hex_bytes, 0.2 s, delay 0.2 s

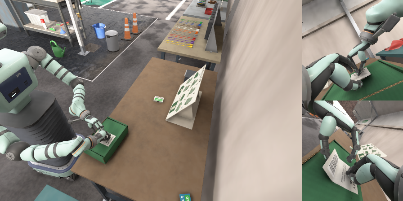R -229 810 462, 21 95 24, 61 -32 73, 0, tips 11 38 101, 20 39 105, 3 40 104. L -275 791 489, 44 72 -54, -77 61 20, 35, tips 12 -13 104, 18 -60 105, 3 -60 105. Base. Camera 1695, 3 72 69, 100 -4 0

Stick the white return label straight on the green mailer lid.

8058017FD8088067FFFFD81E84A7D97F77C97E37FF7D97E77F18577AD8008008009818037AC811800800800800800800800800800
